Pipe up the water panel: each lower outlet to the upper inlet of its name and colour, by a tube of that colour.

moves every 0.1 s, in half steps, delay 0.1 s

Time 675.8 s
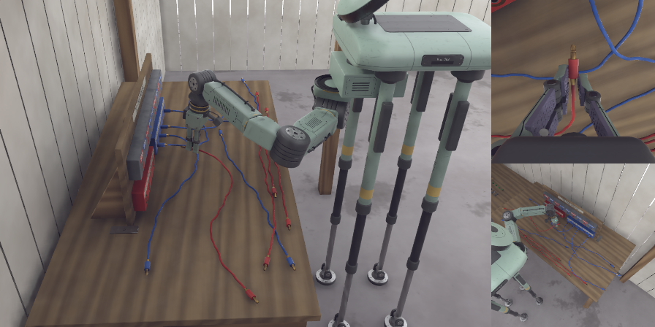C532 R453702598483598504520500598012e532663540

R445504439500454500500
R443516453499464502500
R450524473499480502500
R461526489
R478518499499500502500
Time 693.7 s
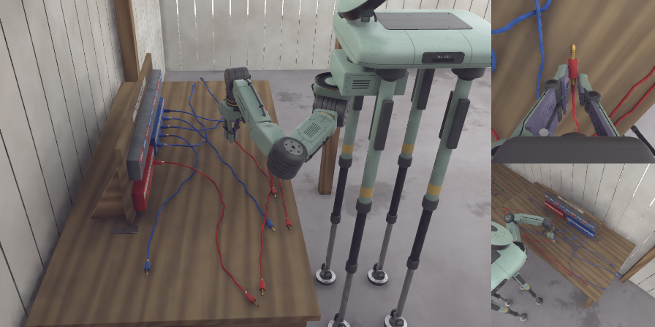C532 R485706625491598516577496564012e530673540

R425488397496446502500e542484481
R428486399498448503500e532488487
R426486395498448503500e524484491
R426490398497448500500e510484497
R424490398497446500500e499482502
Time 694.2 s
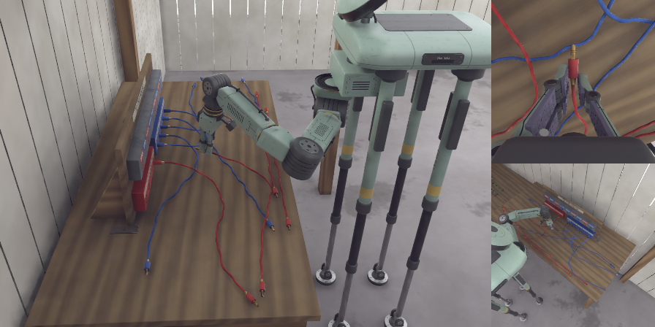C532 R464703594484598508533498595012e541669535

R426492405496450502500e491480506
R427496411496454502500e484484508
R429504425496462502500e477490510
R435518447499472502500e470498513
R446524472499486502500
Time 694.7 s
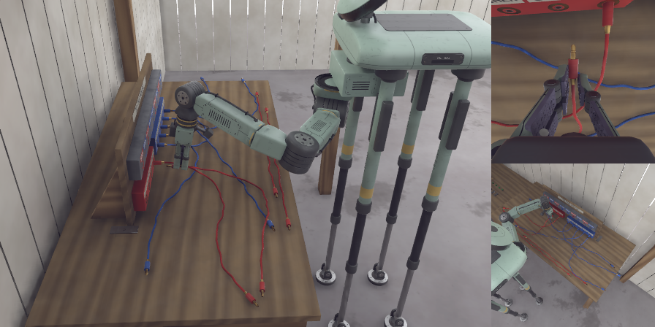C532 R445703572483599500495499600012e536666538

R460526490499496502500
R476518499
R490506503499500502500
hold
hold
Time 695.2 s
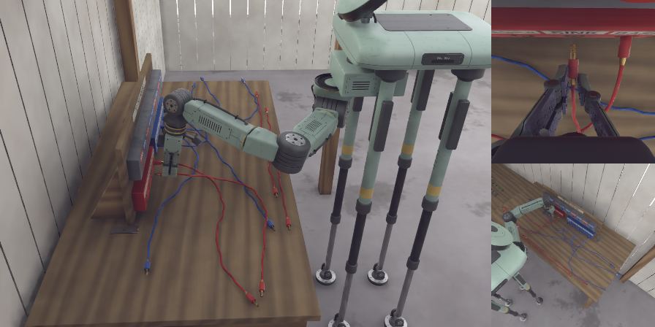C532 R440707571482598499493500600012e532668539

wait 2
R494502501
R489502502
R484502501
R484500498500498500500
R481500498
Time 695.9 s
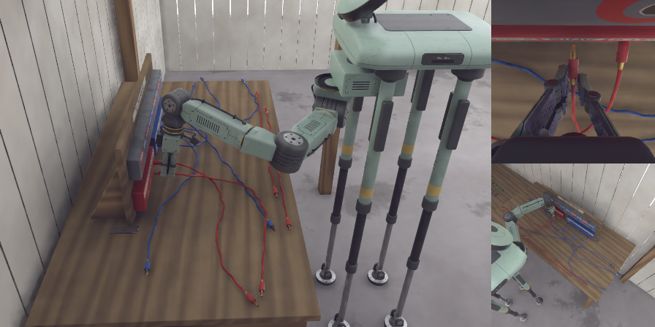C532 R438707571482598499493500600012e531668540

R480498500499498502500
R480498500499498504500
R476498499
R476498499500500507500
R476498499
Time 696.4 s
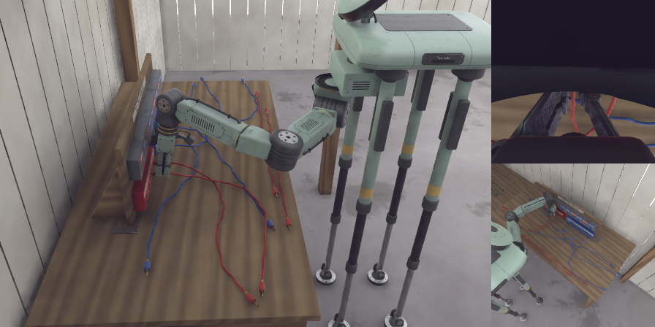C532 R434707571483598499491500600012e527668542

R474498498
R472498497500500510500
hold
hold
R476500499
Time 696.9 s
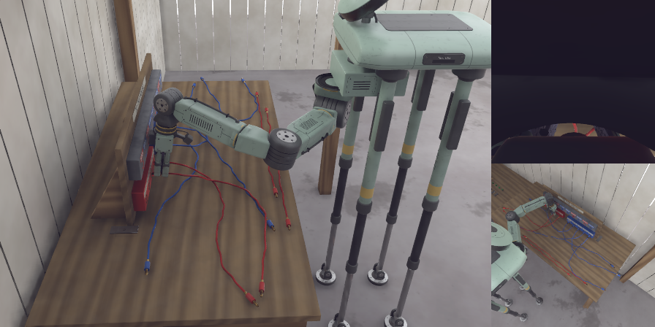C532 R433707570483599499491500600012e526668543

hold
hold
R477500500498496509500
hold
R480500500500498507500
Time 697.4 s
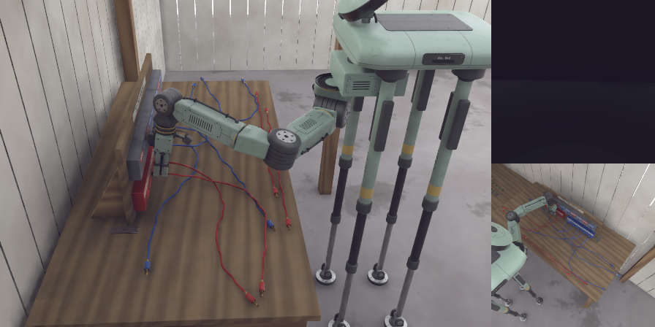C532 R432707570483598498490500599012e525668543

R480500500501500506500
R480500500498504509500
R483500500498506513500e513500492
Re509496494
R482500501501500506500
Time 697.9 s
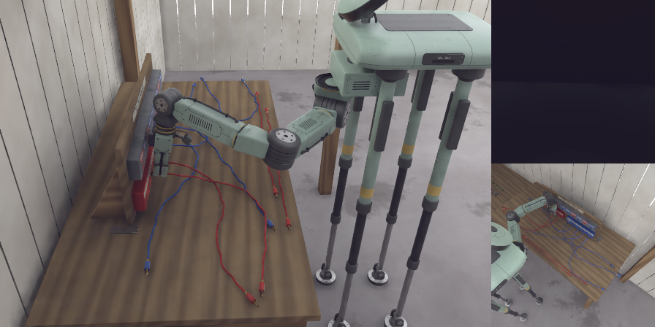C532 R432707570481598498492501600012e527667542

hold
hold
R490500500501500506500
R497502500502500501500
R504502501501500498500
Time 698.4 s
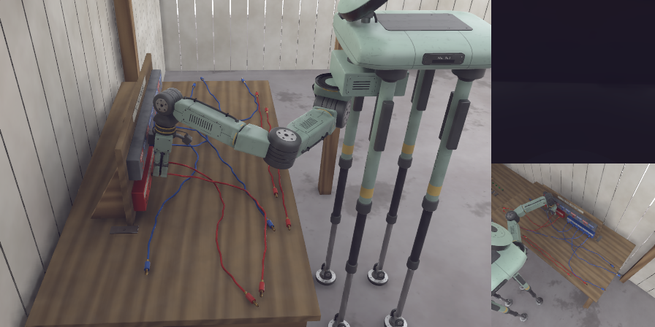C532 R432707570482598498491500600012e526667543

R507502500
R509502502500500497500
hold
hold
R507502500501500496510
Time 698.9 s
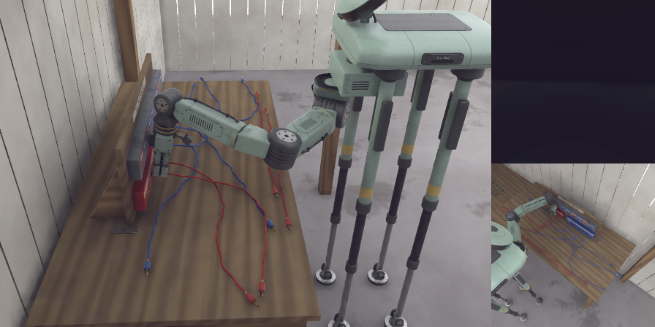C532 R432707570482598498491500600012e527667542

R507502500501500496508
hold
R503500500
R507492500501500498510
R520478500
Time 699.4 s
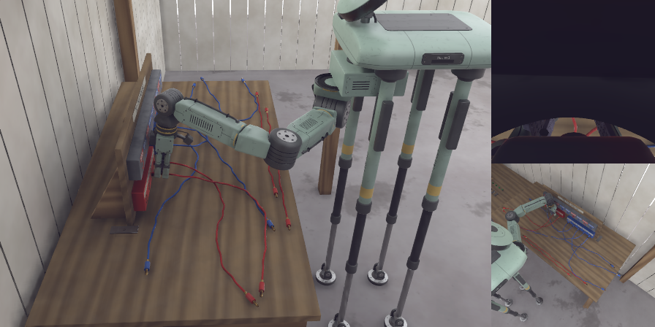C532 R433707570483599498491500600020e527667542

R539470501500494500500
R559470501500482500500
R574478501500468500500e556482475
R586492499500456500500
R592504497500446500500
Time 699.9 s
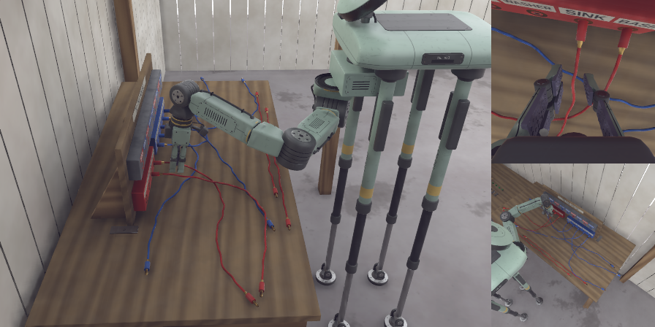C532 R448700571483598496474500597030e535664538

R592510497501442498500
R597512497501440498500e573476482
R597512497501440498500e581450488
R597512497501440498500e579460491
R595512496501440498500e573482492
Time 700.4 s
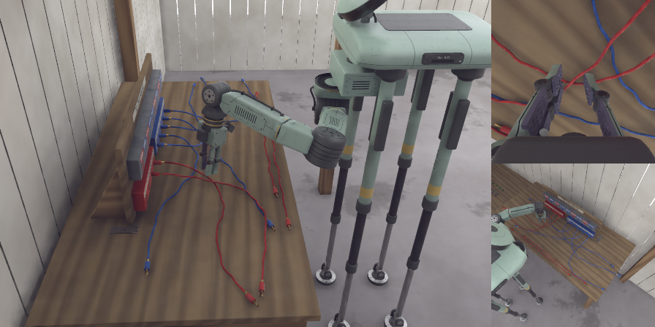C532 R473703570487598488428500570030e555659533

R592512497501442498500e568490496
R595512496501442498500e571490498
R592512497501442498500e569492501
R590512497501442498500e569492504
R582510497501448498500e564494508
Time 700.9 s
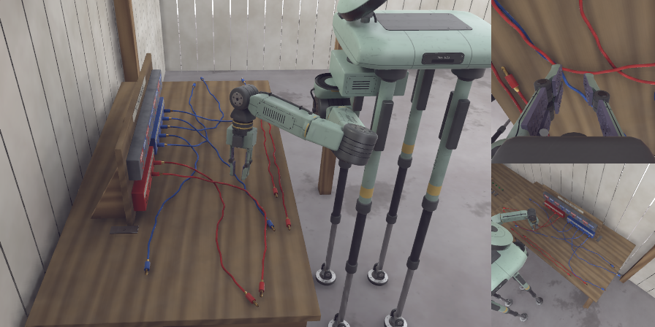C532 R498706569495598483403499523030e575656532

R570508497500456497500e560490507
R557508497500466497500
R541506498501474498500
R526502499500482500500
R513500500
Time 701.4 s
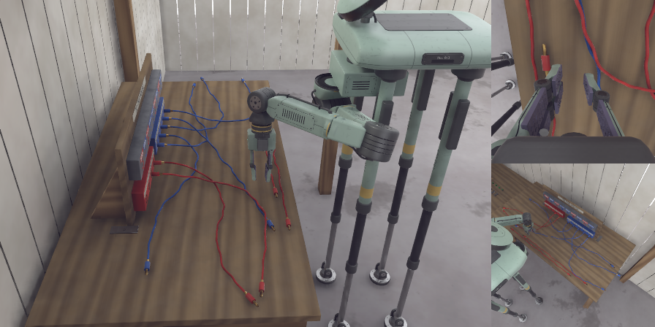C532 R514708569501598483401499488030e591654534

R503500500
hold
hold
B496500500
B485500500
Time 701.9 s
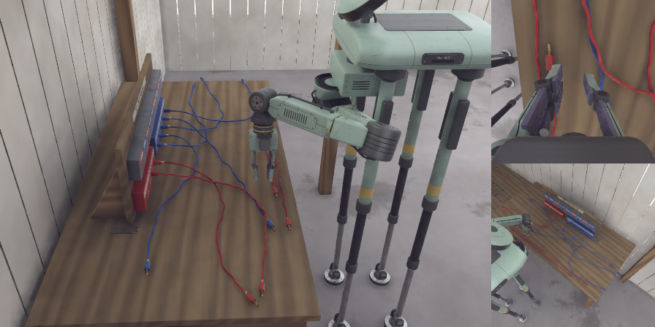C532 R514708569502598482401500488030e591654534

B474500500
B473500500
B482500500
hold
R497504500501500498500
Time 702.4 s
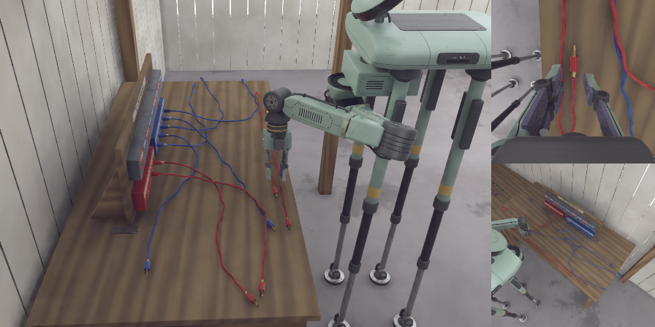C532 R525708569502598482401499488030e602654535

hold
hold
R500498500
hold
hold
R500516500500500500487
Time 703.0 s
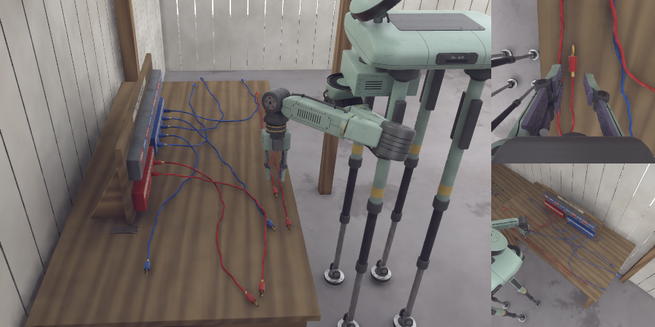C532 R524708569502599483401500488030e601654535

R501532498
R503538500
R500536500
R500532500
R500524500
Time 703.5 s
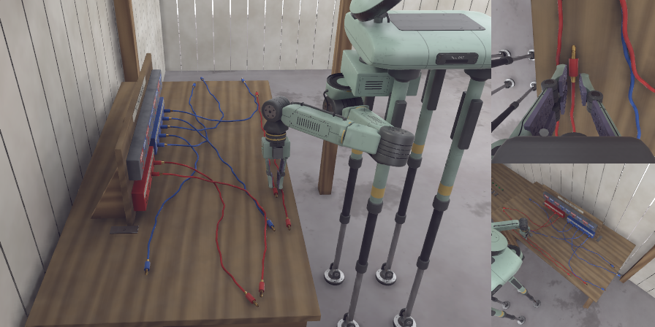C532 R524716569502599483401500488017e601658534

R502512501
hold
R500506500
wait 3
R500508500499500502483
hold
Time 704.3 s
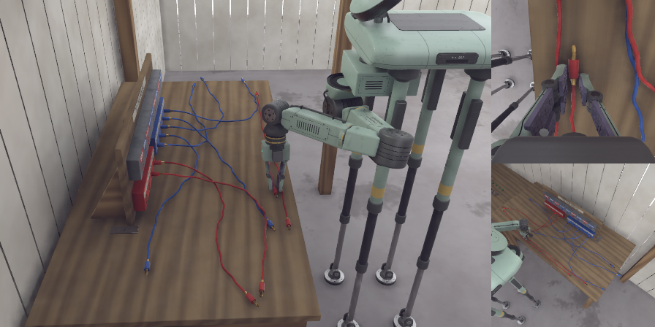C532 R525718569502599483401500488017e601659534

hold
hold
hold
hold
hold
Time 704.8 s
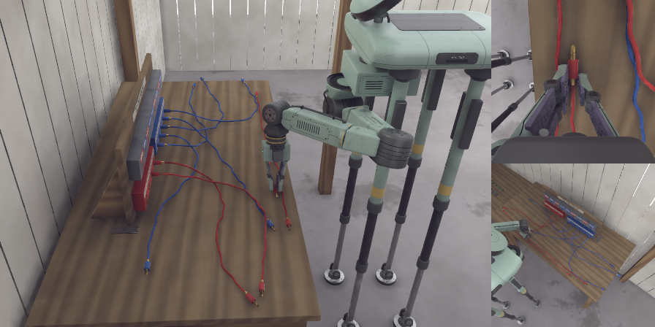C532 R525718569502598482401500488012e601659534

hold
hold
hold
R496486499500502500500
R488468496500506500500
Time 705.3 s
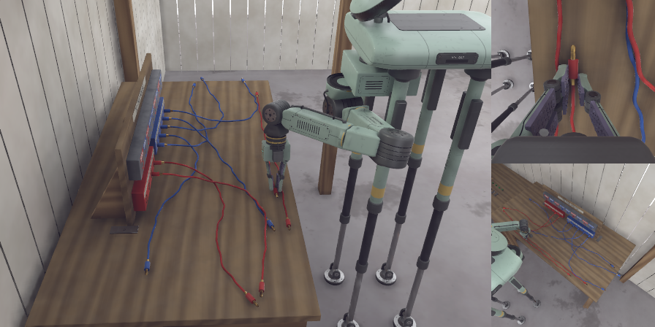C532 R524717569502598482401500488012e601659534

R468458486500520500500
R447460478500534500500e468490496
R426470469500546500500e455496494
R413480465500554500500e446506492
R407488463500558500500e443512493
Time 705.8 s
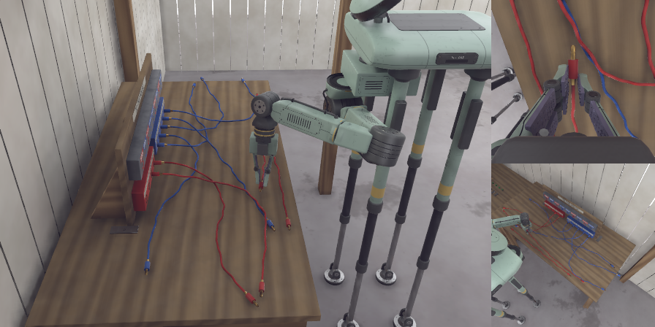C532 R512709564498599483401500516012e594657533

R401488462499560502500e442512494
R401486462498560503500e442512497
R401486462499562502500e441512499
R404488461499562502500e442510501
R404488461499560502500e439508505
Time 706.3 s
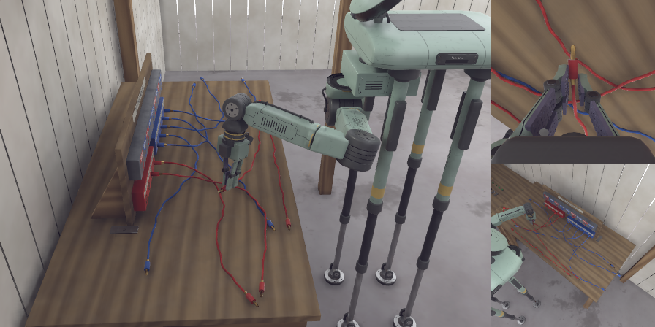C532 R485705554489599487425500566012e578660532

R403486460499560502500e434508508
R403486460499560502500e432508511
R400488460499560504500e429510515
R403494463499556504500e426506519
R408504469499546502500e426504525
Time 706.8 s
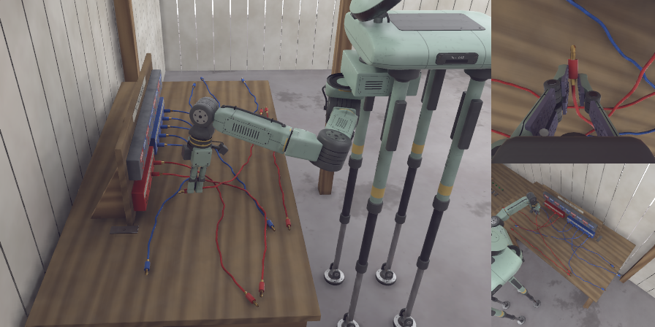C532 R457702542483599497476499597012e555662535

R418516476499534502500
R438524486498518503500
R459526492498508503500
R480516497
R493506500500500500500
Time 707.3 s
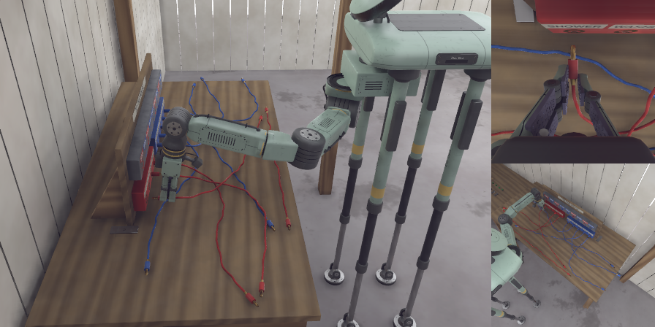C532 R443707538482598499493500600012e543665540

hold
hold
R493500500
R484500501500502500500
R482500501
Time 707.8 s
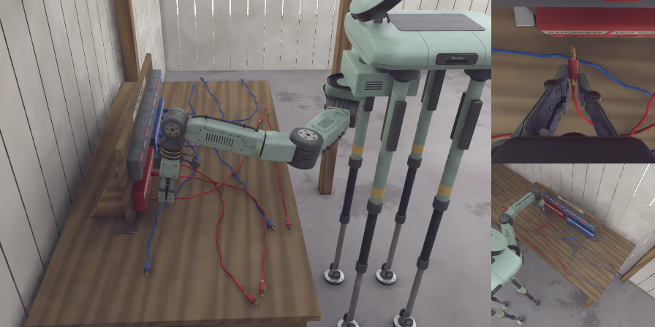C532 R441707538482598499493500600012e541665541

R480500500
R481500498499498502500
R480500500499496502500
R480498500499496504500
R477498500
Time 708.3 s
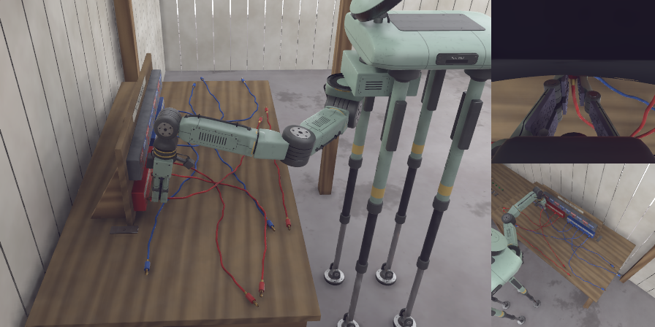C532 R436707538482598499492500600012e536665544

R477498500500500507500
R476498502
R476498502
R476498502
hold
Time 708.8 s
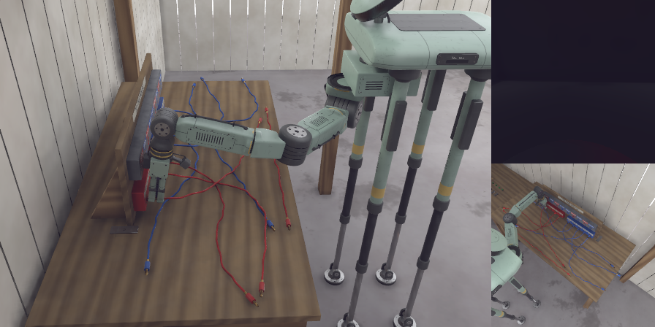C532 R435707538482598499492500600012e534665545

R480498503498502509500
hold
hold
R489498502501500506500e501492498
R496500499500500503500
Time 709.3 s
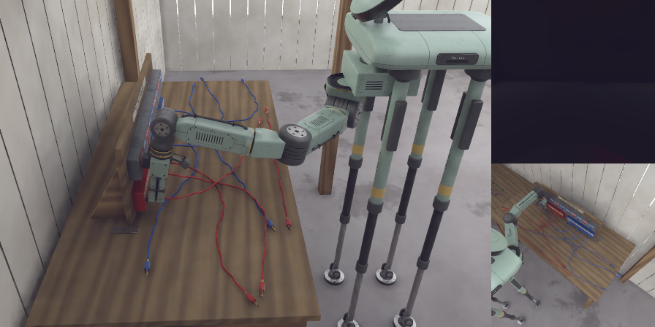C532 R435707538482598498492500600012e534665545

R501500498500500500500
R507500498500500497500
hold
hold
R506500499500500497510
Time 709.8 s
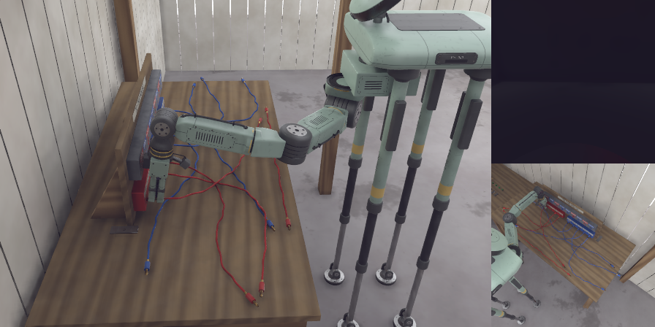C532 R435707538482598498492500600012e534664545

R507500498500500497508
R504500498
hold
R502498501500500500510
R514486501500498500500
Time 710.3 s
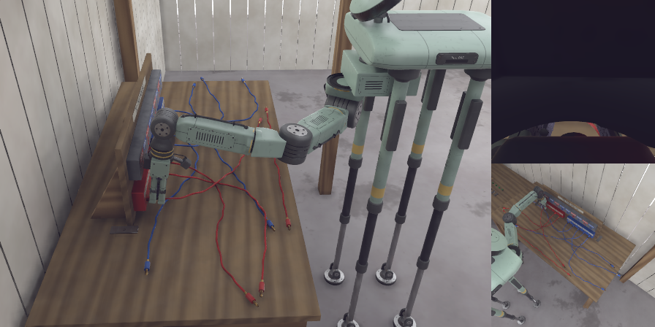C532 R436707538483599498492500600020e534664545

R530472500500496500500
R552466501500488500500
R573472499500476500500e569486467
R592484497502460501500e589488461
R609496494503448500500e603492462
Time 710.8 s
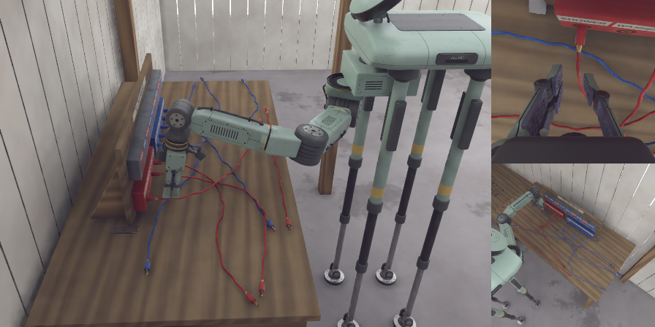C532 R448700538483598495479501598030e544662540

R616504492503442500500
R615508493501442498500
R618508493501440498500e600498482
R618508493501438498500e600494490
R616510492501438498500e598496496
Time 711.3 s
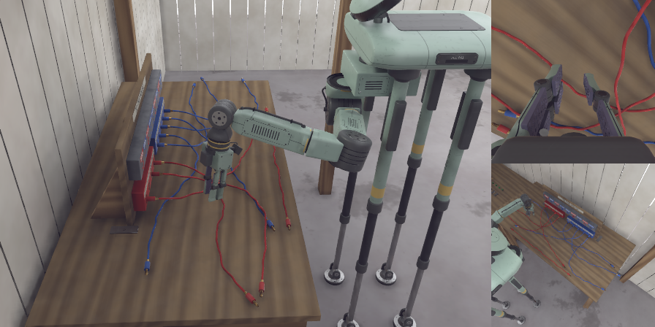C532 R482701536487598487428500569030e578661532

R616510492501438498500e596496502
R616508492501438498500e597496507
R616508492503440500500e595498513
R616510492503440500500e599490521
R609512491501444498500e596466532
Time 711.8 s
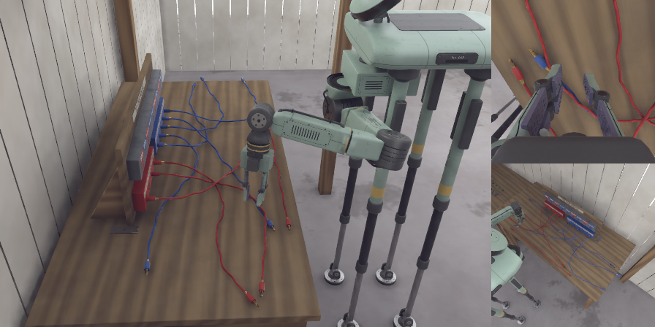C532 R510704534494598483403499525030e599660533

R595518493501454498500e582470534
R584524495501464498500e573494529
R562530497501478498500e552508521
R538530496
R518520499501498498500
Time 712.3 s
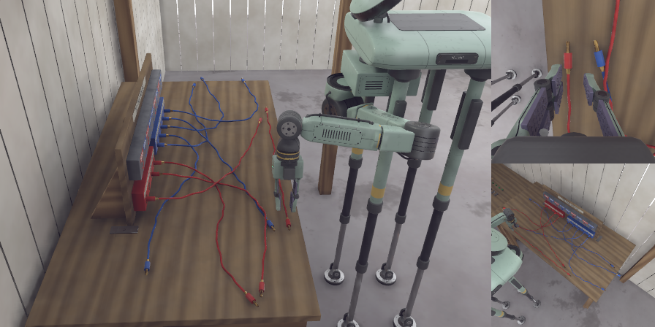C532 R532710532501598482400499493030e622658541

R506506499
hold
hold
R501512496500500500492
R500522493
R499528494
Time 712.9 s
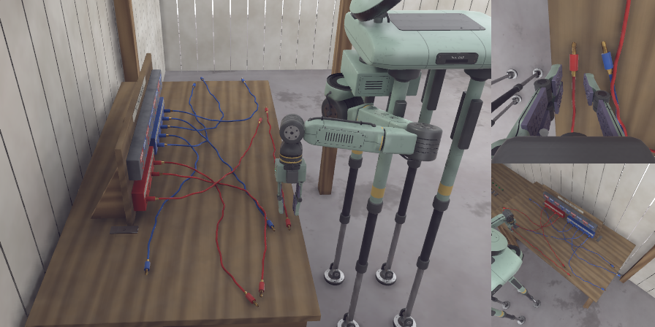C532 R533713532501598483400500492026e623660541

R498526496
R500522497
R500516497
R500508500
hold
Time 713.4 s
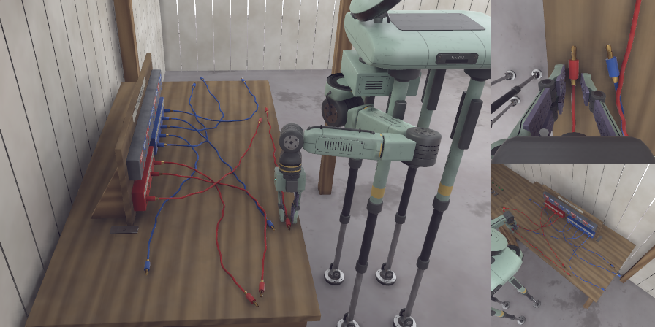C532 R533718531501598483400500492022e623662541

R500502500500500500478
hold
hold
R499502502
hold
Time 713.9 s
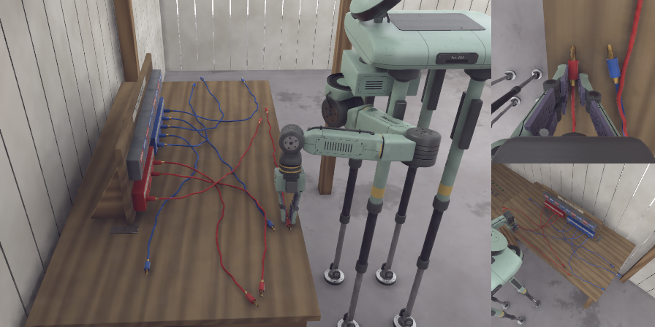C532 R533718531501598483400500492013e623662541

hold
hold
hold
hold
hold
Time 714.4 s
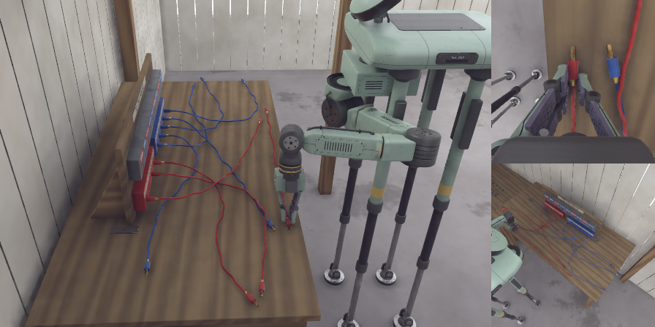C532 R533718531501598482400500492012e623662541

R496482502500502500500
R488464503500506500500
R466458509500518500500e470476490
R440464517500532500500e449478482
R416474525500546500500e426486475
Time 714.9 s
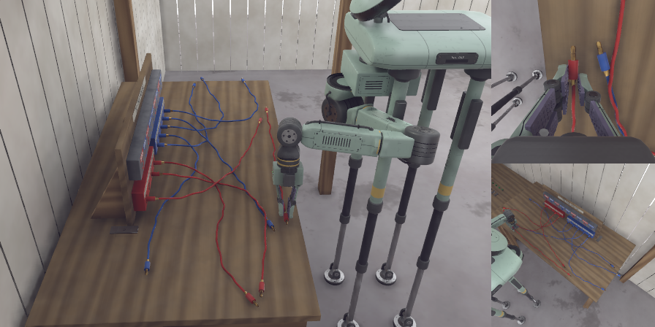C532 R528712532500598483400500502012e617658539

R401482529500554500500e416496472
R394486531500556500500e409498475
R391486533499558502500e403498480
R389486532499560502500e402504484
R389486532500560503500e403508490
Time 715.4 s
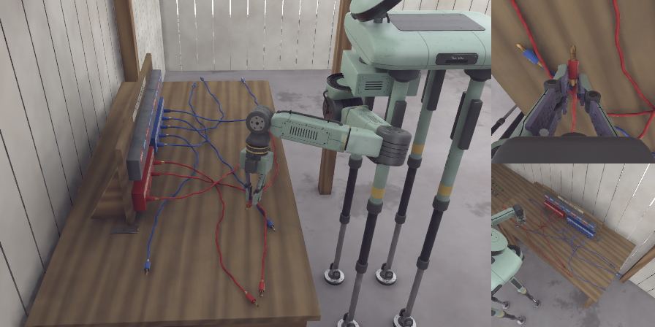C532 R501707540492599485414501550012e591657532

R388488534500560503500e402502497
R388488534499560502500
R390486530499558502500
R387486531499560502500
R390490530499558502500e404506521
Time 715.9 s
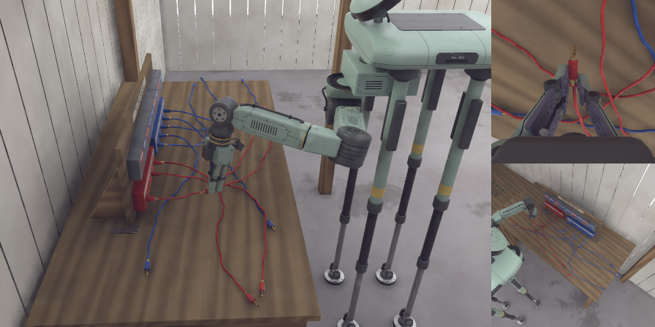C532 R473704548486599491449500586012e569658533

R392494527500554503500e404500528
R402504522500542503500
R418516513499528502500
R442524504499516502500
R458526499
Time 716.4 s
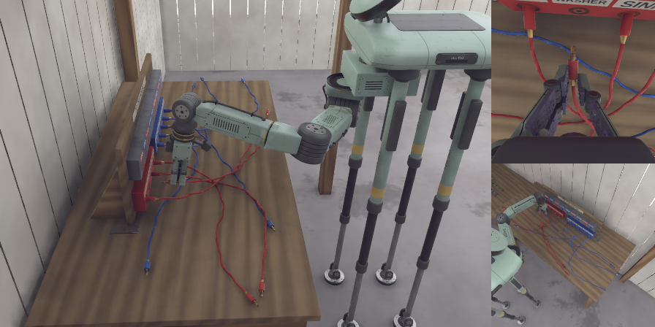C532 R445704555483599499491500600012e542662541

R481516496
R494506498
hold
hold
R493500500500502500500
